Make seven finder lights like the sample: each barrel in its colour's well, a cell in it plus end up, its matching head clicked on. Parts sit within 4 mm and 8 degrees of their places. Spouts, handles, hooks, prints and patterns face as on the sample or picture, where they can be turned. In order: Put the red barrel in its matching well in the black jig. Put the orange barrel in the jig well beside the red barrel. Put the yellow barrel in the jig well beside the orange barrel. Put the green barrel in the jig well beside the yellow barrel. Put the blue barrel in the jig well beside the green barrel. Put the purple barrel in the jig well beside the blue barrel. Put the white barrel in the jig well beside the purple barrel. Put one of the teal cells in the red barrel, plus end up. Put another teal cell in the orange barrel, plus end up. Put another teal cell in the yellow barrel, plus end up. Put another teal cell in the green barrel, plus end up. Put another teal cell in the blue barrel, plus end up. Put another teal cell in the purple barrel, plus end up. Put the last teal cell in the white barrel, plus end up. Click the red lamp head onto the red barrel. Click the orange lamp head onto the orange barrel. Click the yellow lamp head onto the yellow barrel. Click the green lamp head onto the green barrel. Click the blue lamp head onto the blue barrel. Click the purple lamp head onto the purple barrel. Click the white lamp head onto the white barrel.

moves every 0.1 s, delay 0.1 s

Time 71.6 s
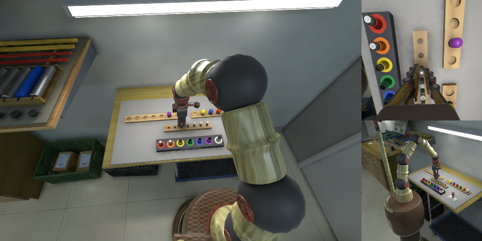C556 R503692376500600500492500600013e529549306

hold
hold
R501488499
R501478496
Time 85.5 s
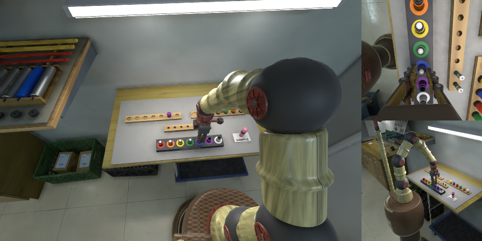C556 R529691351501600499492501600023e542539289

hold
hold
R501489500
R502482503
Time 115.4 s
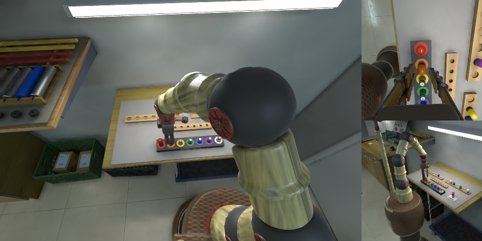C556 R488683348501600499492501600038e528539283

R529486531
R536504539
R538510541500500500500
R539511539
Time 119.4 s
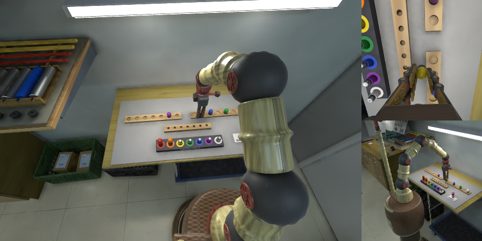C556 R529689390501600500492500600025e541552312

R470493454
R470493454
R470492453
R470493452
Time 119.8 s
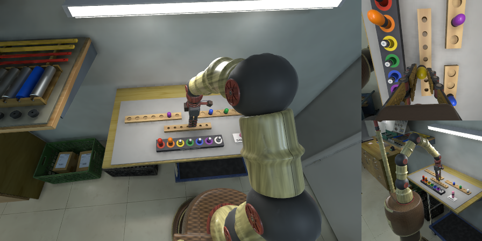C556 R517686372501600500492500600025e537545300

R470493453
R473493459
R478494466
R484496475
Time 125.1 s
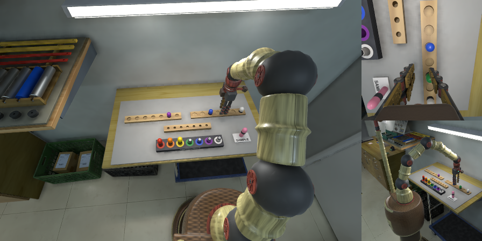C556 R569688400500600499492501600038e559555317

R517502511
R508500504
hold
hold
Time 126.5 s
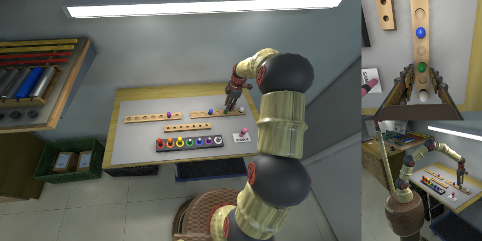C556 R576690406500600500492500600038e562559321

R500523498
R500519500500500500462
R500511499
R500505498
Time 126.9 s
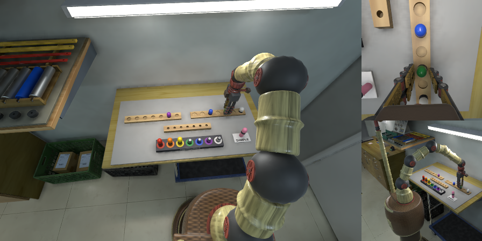C556 R576698406500600499492501600038e563563324

hold
hold
hold
hold
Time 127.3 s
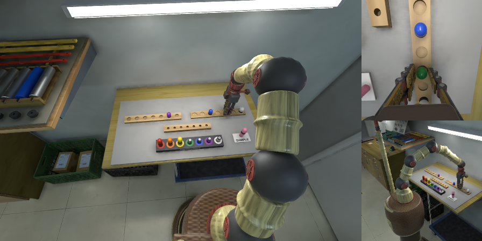C556 R576699406500600499492501600031e563563325

hold
R501499499
hold
hold
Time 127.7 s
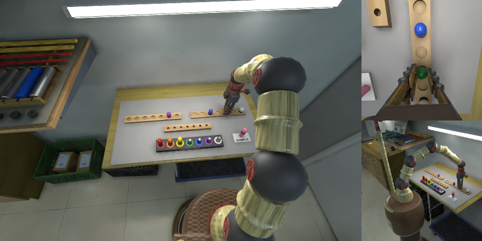C556 R576699406500600499492501600026e563564325

hold
R500487499
R497476496
R483473483
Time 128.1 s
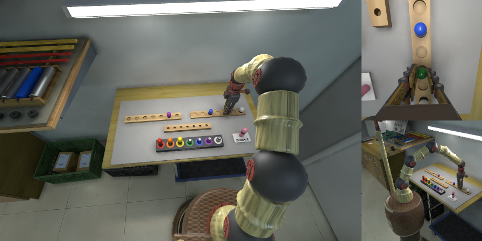C556 R576699405500600499492501600025e563563324

R467481468
R457488460
R456491459
R457493460
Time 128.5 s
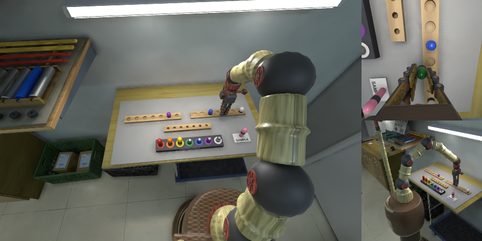C556 R565691396501600500492500600025e557553315

R458493460
R458493460
R457493459
R457493459
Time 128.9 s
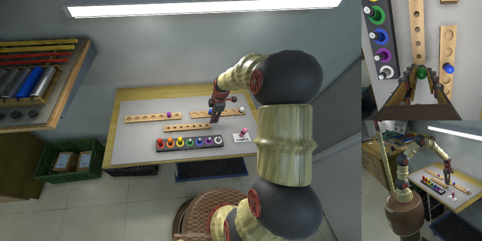C556 R548688380501600500492500600025e549546304

R457492459
R457493459
R458493460
R462493464
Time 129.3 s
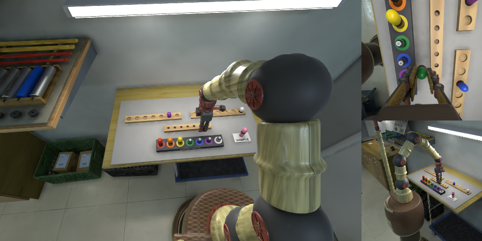C556 R531686364501600500492500600025e542540292

R467494469
R476495477
R485497485
R493497493
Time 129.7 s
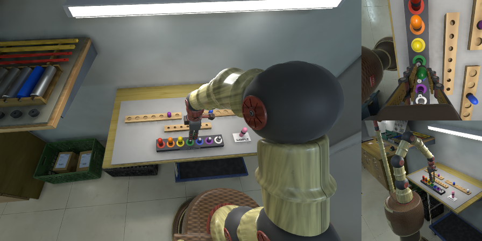C556 R517684352501600500491500600025e538537284

hold
hold
hold
hold
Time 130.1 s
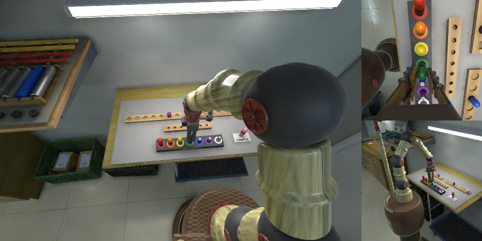C556 R515684350501600499492501600025e538537283

hold
hold
R502498499
hold
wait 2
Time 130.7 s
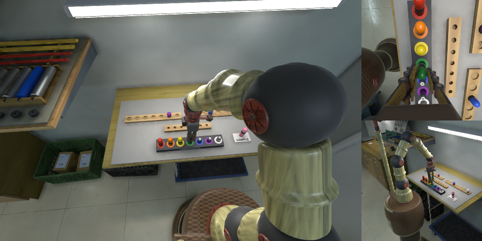C556 R516683350501600499492501600025e538537283

R501504499
R501509499
R501513499
R501513499
R501514498
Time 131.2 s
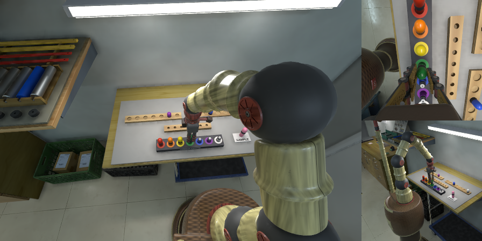C556 R516687350501600499492501600025e537538286

R501515498
R501514498
hold
hold
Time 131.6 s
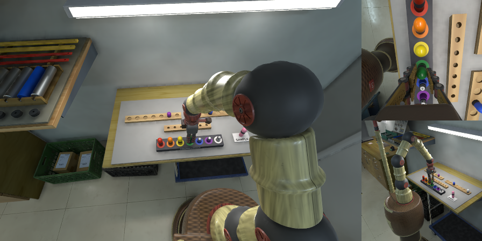C556 R515690351501600499492501600025e536540290

R501505498501500501513
R501500498
R501498498
hold
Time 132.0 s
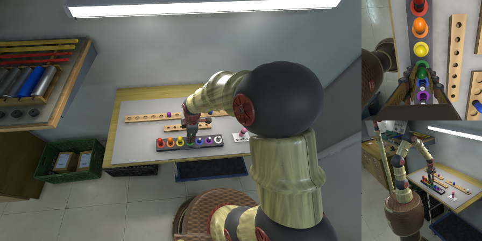C556 R515689351501600499492501600026e536540288

hold
hold
hold
hold
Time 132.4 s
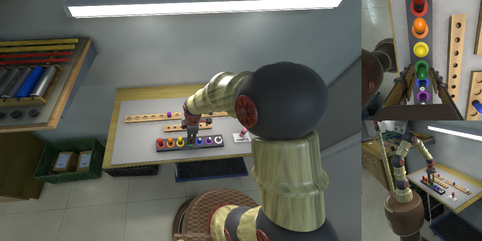C556 R515689350500600500492501600038e537539287

hold
R501488499
R502475499
R503459502
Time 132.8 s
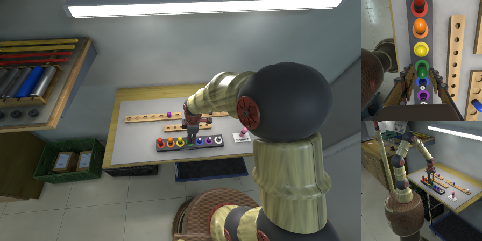C556 R516687350500600500492500600038e537539286

R507454506
R515469521
R524491534
R529509544
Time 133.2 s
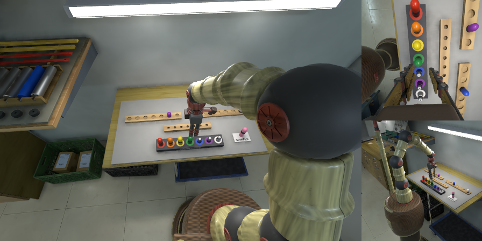C556 R519673356500600500492500600038e541534280

R530514546
R531515543
R531513542
R531513542
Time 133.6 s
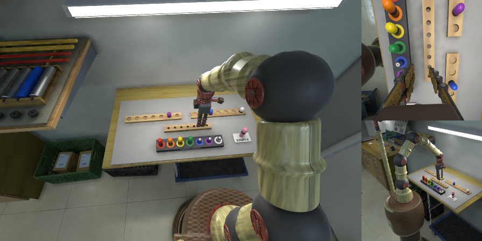C556 R531679373500600499492501600038e543539293

R530514543
R530515544
R530515543
R527513538
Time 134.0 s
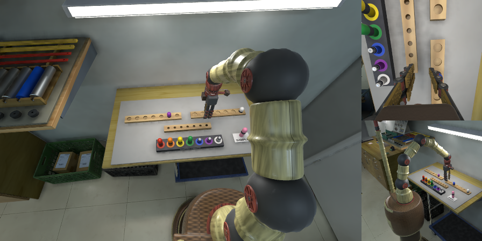C556 R542685391500600499492501600038e546548308

R523511532
R516507522
R511504513
R506501506
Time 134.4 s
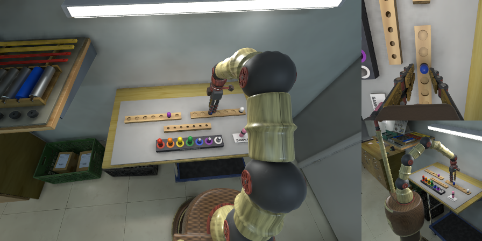C556 R550689402500600499492501600038e550556318

hold
hold
hold
R500508500
R500518500
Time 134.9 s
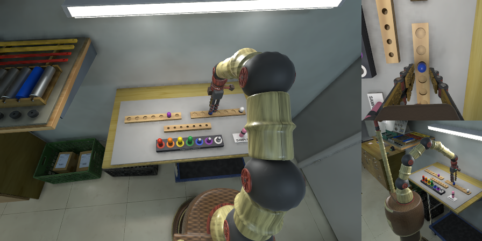C556 R551690404500600500492500600038e551557319

R501523499
R501519499500500500462
R501511498
R501505498
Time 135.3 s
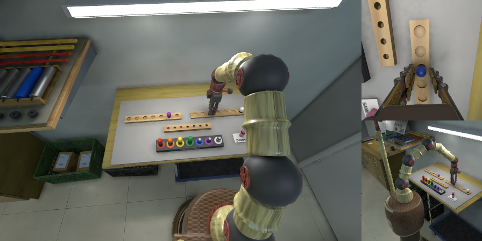C556 R551698404500600499492501600038e551561323

hold
hold
hold
hold
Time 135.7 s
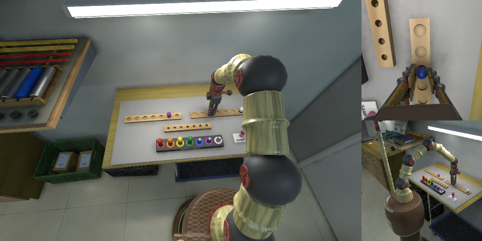C556 R551699404500600499492501600027e551562324

hold
hold
R500486498
R499475495
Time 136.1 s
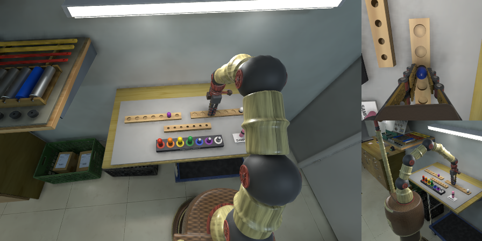C556 R551699404500600499492501600025e551562324

R493468480
R486473461
R480481449
R479488446
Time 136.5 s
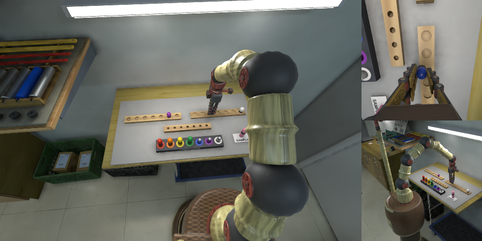C556 R548690396500600500492500600025e549553314

R479493446
R479494447
R479494446
R479493446
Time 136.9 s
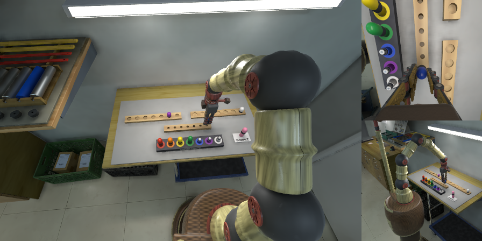C556 R541686379501600500492500600025e546544300

R481493450
R484494457
R489496469
R493497480
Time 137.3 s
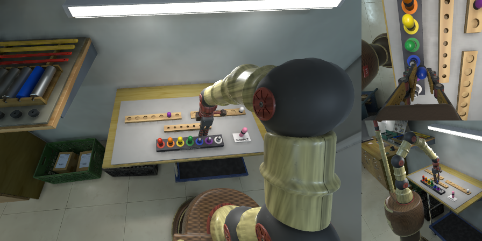C556 R532684358501600500492500600025e543537286

R497498491
hold
R501498499
hold
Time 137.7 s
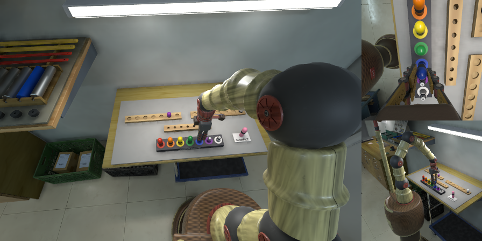C556 R529684351500600499492501600025e543536283

hold
R501504499
R501509499
R501513499
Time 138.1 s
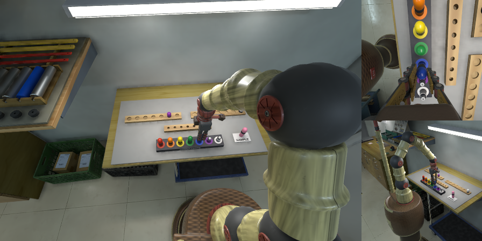C556 R529684352500600499492501600025e543537283

R501513499
R501514499
R501515498
R501514497
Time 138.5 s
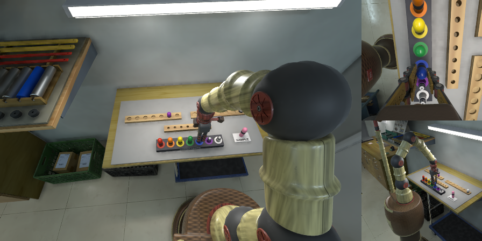C556 R529689352500600500492500600025e542539287

R501511498
hold
hold
R501505498500500500513
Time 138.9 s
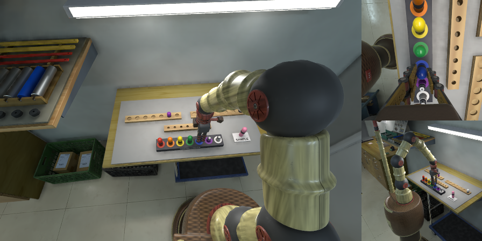C556 R529690353500600499492501600025e542539289

R501500498
R501499497
R502499497
hold
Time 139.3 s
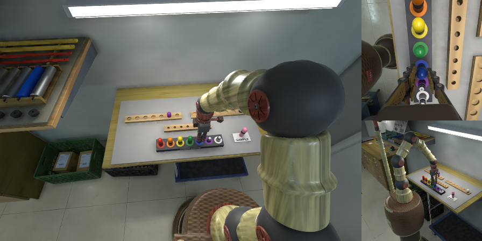C556 R529689352501600499492501600029e542539287

hold
hold
hold
hold
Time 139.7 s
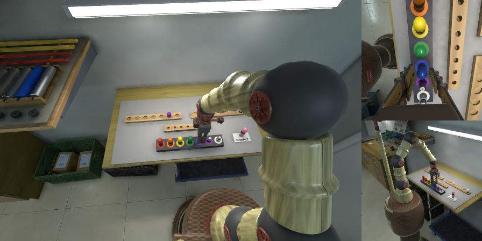C556 R529689351501600499492501600038e542539287

R501487499
R500475499
R498459502
R494454506
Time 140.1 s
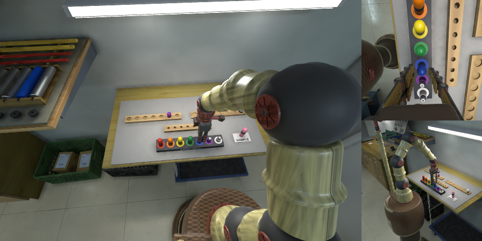C556 R529684351501600499492501600038e543537283

R483468519
R471491530
R464509538
R463514539
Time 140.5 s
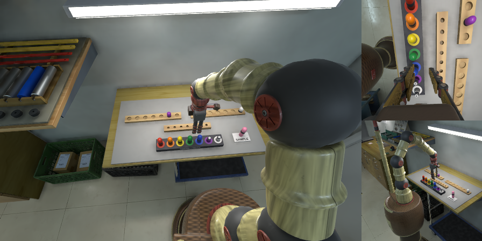C556 R520674361501600499492501600038e541535283

R464514537
R464513535
R464513536
R464514537
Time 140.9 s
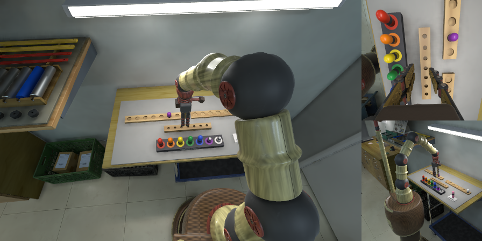C556 R508679373501600498492502600038e533543297

R463515538
R464514537
R468512533
R474510527
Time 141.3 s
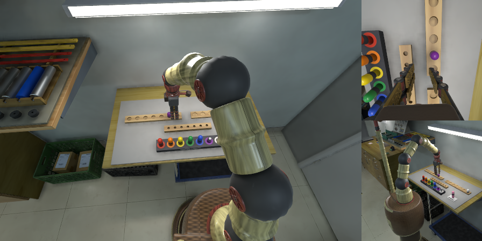C556 R493686389501600498492502600038e524553311

R481507519
R488503512
R495501505
hold
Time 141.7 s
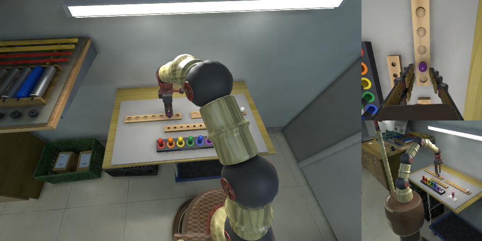C556 R484690398501600499492502600038e520561318

hold
R501498499
hold
R501504499
R501513499
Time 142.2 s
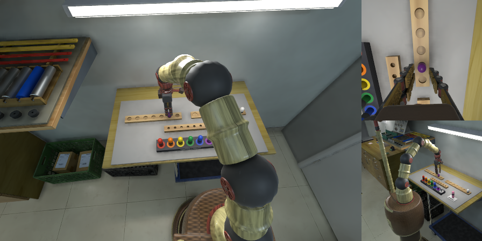C556 R484690398501600499492501600038e519561318

R502520499
R502520499
R501515499501500500462
R501508498
